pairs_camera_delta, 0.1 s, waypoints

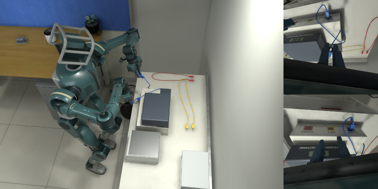R -70 37 1871, 31 51 80, -20 -79 58, 33. L -17 -130 1894, 32 71 63, 49 -69 53, 11. Base. Camera 1680, -4 -61 -79

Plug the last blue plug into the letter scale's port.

R: position x=-2 y=+11 z=-26 rotation rx=-0.1 ry=-4.1 rz=-0.9 | L: position x=-1 y=+7 z=-13 rotation rx=+0.0 ry=+5.1 rz=+0.3 grip=-11 | base forward=+0 left=+0 turn_left=+0.0
